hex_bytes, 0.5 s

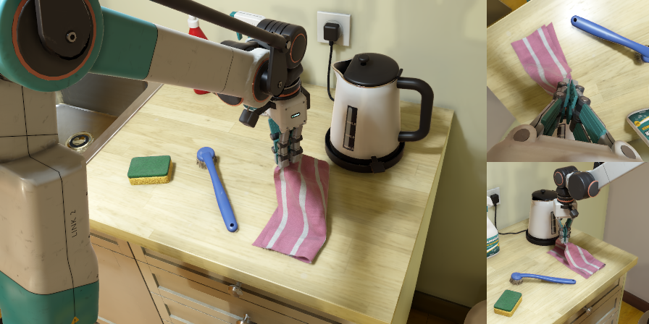R 12 686 742, 0 100 0, -44 0 90, 3. Camera 1722, -8 68 73, 99 11 0

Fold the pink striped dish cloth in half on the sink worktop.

6A69228F57F9800957F63
